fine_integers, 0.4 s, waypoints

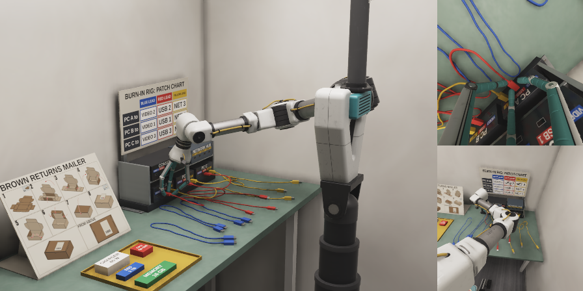R 725 -122 59, 31 1 -95, 93 22 30, 23, tips 0 -13 200, 22 13 201, -12 11 201. Base. Camera -510 1583 781, 50 -83 -25, -86 -51 0
72516,-12193,5866,18050,22544,2907,2334,0,-1306,19972,2159,1291,20083,-1168,1092,20098,0,0,0

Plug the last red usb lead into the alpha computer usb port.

72780,-12071,5865,18004,22574,2939,1959,0,-985,19883,2053,1152,20065,-1339,329,20191,8,-6,0
